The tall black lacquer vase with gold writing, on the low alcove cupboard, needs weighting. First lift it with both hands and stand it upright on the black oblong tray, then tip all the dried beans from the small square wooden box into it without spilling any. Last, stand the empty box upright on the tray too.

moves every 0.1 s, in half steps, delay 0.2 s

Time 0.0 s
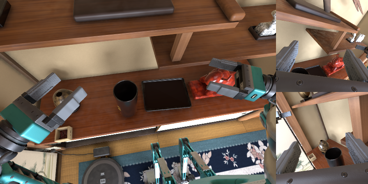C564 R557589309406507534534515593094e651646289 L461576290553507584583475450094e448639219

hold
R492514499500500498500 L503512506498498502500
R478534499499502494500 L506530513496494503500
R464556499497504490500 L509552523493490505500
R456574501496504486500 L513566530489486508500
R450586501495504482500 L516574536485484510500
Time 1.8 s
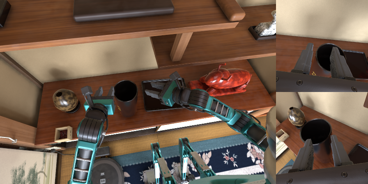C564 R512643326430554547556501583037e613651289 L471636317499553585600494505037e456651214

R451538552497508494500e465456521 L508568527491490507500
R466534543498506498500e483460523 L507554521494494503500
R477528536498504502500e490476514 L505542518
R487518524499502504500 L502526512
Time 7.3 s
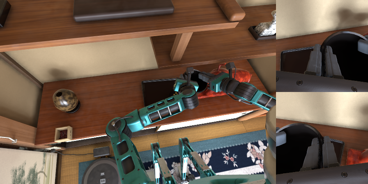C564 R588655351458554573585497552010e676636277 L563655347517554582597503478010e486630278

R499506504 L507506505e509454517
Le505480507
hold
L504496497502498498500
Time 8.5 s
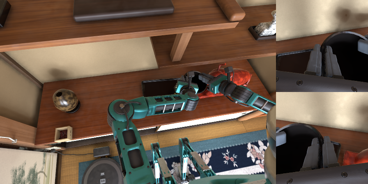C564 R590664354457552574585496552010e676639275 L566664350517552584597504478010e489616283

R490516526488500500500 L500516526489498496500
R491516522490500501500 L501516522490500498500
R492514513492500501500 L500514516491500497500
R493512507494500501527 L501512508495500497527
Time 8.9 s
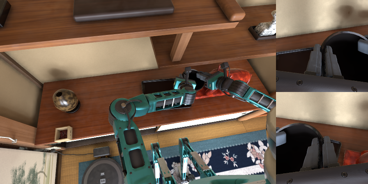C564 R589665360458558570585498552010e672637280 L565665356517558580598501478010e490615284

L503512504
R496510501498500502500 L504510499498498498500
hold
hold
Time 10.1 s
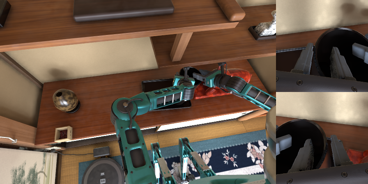C564 R588667362458557570586502551037e671638281 L564667358515559580599497484037e491616284

R508472485519508519500e521514465 L497484466502470488500
R520456469517508518500e532504459 L498462446502476488500
R533450453510506513500 L496450432502482490500
R546462443499508504500 L486454431499486492500e479484497
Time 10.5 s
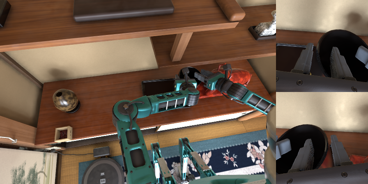C564 R591659356455543579588507547037e676641274 L563661349505556583599488502037e491619283

R558484439489514496540 L474474437493488493500
R568498439483516492540 L458506434487484494500
R575504444480518491540 L446534425481480495500
R580504452480520489540 L440548422479476495500
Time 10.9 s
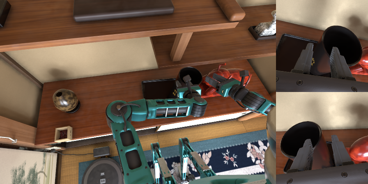C564 R602656345463548579592508538049e687633264 L558658336500559580598483512037e485618281

R583504457480520487536 L436550423477472495500
R580502464480516487500 L436548421477472495500e467508481
R573502471484514488500 L436544421477472495500e465490485
R553502478488510490500 L434540421477470495500e465484485
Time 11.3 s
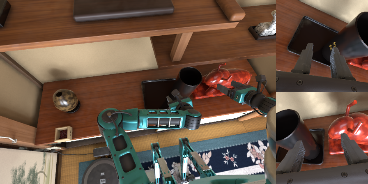C564 R620656335478562575597504525085e695618257 L545668318489572569592482534037e478623276

R534500485491506491500 L433542419477470495500e462496477
R517498493 L432542421479470495500e460498474
R506500499498500498500 L430542422481470495500e457494470
L425538428481468497500e452500461
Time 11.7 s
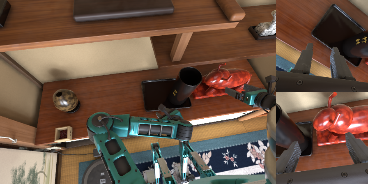C564 R628656332486568572598500520094e698610253 L529678298478583551580485559037e469621271

L420534439484468498540e446506449
L409532461486468498540e440500436
R500500500 L400526483488468500540e437488431
L396524495490468499540e443478432
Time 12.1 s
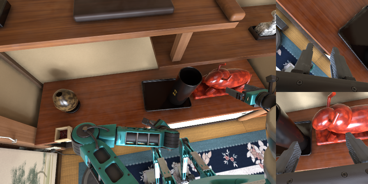C564 R628656332486568572598500520094e698610253 L510685287469589535563492577051e457621260

L397522501490468501539e452480436
L395520503492470503500e461482439
L395520502494470503500
L395518502495470505500
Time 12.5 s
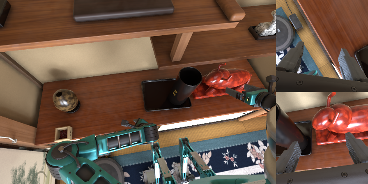C564 R628656332486568572598500520094e698610253 L490689287462590522545497589082e447617245

L397518501495470505500
L397520501495470507500
L397520501495470509500
L397518503497472509500e493492483
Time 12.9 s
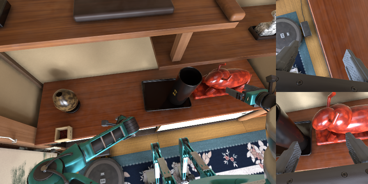C564 R628656332486568572598500520094e698610253 L467693286456589509523502597094e442615235

L397518501497474509500e497492490
L395518502498474510500
L397520501498474512500
L397520501498476512500
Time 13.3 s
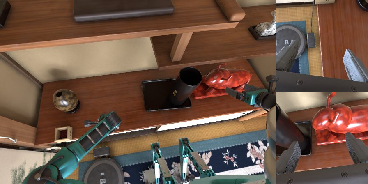C564 R628656332486568572598500520094e698610253 L443698286449586496502506600094e441614232

L397518503498478512500
L397518503498482514500
L399520503500484514500
L408528504502488514500
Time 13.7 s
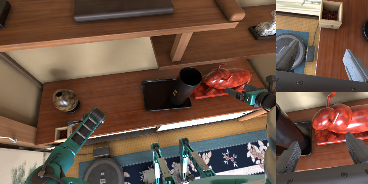C564 R628656332486568572598500520094e698610253 L420702286443580485484507598094e442617234

L420536504502492514500e517522530
L444542504504500514500
L464540505506506513500
L481532505506510511500
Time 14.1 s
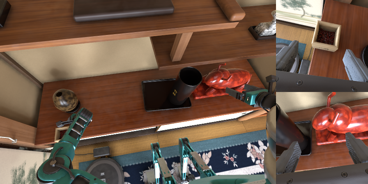C564 R628656332486568572598500520094e698610253 L402711286435574483478503597094e445622240

L491518505503508508500
L499508504503504504500
hold
hold
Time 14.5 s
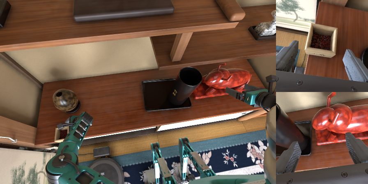C564 R628656332486568572598500520094e698610253 L400714287431571487482500598094e447625241

hold
L490514499
L479530497
L473540496
L469542497
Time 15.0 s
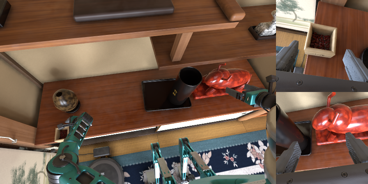C564 R628656332486568572598500520094e698610253 L398716287431571487482500598094e448627242

L467542495
L467538495
L473528496
L481520497
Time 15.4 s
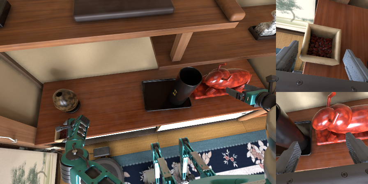C564 R628656332486568572598500520094e698610253 L391725286431571487482500598094e455636247

L490510498
hold
L500500500
L500500500500500500460
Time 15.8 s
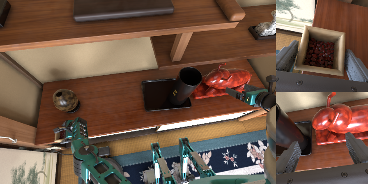C564 R628656332486568572598500520094e698610253 L388729285431571487482500598094e458640248

L500500500500500500460
L498500500500500500460
L498500500500500500460
L500502500500500500490
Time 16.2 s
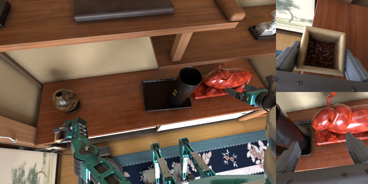C564 R628656332486568572598500520094e698610253 L387729285431571488482500598086e459641248

L500502500500500500490
L500502500500500500490
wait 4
L500494502500496500500
L503486506500490500500
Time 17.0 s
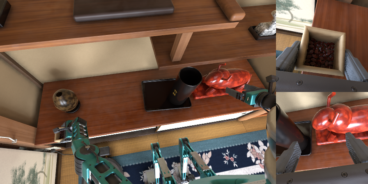C564 R628656332486568572598500520094e698610253 L387729285431571487482500598086e459641249

L503472508500486500500
L505462509500486502500
L516444512500486502500
L533430515498488500500
